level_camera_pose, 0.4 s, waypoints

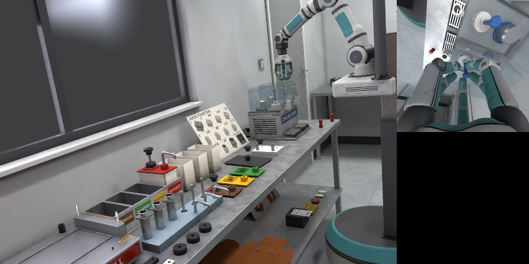R 524 249 2409, 0 100 3, -39 -3 92, 27, tips 0 -21 147, 21 -7 147, 13 18 146, -13 17 147, -21 -7 147. Base. Camera 616, -3 21 98, 99 14 0
R631562852500600503461497592027t500500500i500500500m500500500r500500500l500500500 B500500500

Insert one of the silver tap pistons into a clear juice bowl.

R626559811497600507446493584027t500500499m501501499r500501500
